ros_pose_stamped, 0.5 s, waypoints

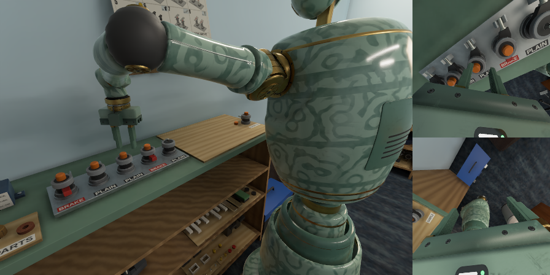R 409 -377 178, 0 0 -100, -38 -93 0, 110. L 328 571 103, 0 1 -100, -52 -85 -1, 36. Base. Camera -303 610 371, 81 -43 -40, -47 -88 -2
right_pose: {position: {x: 0.4090, y: -0.3769, z: 0.1777}, orientation: {x: -0.981, y: 0.192, z: 0.002, w: 0.000}}
right_gripper: {position: 0.1100}
left_pose: {position: {x: 0.3278, y: 0.5705, z: 0.1029}, orientation: {x: -0.963, y: 0.270, z: 0.003, w: 0.007}}
left_gripper: {position: 0.0360}
base: {forward: 0.0000, left: 0.0000, turn_left: 0.000}

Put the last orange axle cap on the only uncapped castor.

right_pose: {position: {x: 0.4095, y: -0.3770, z: 0.1774}, orientation: {x: -0.981, y: 0.192, z: 0.002, w: 0.000}}
left_pose: {position: {x: 0.3845, y: 0.3914, z: 0.1061}, orientation: {x: -0.937, y: 0.348, z: 0.003, w: 0.004}}
base: {forward: 0.0000, left: -0.0001, turn_left: 0.000}
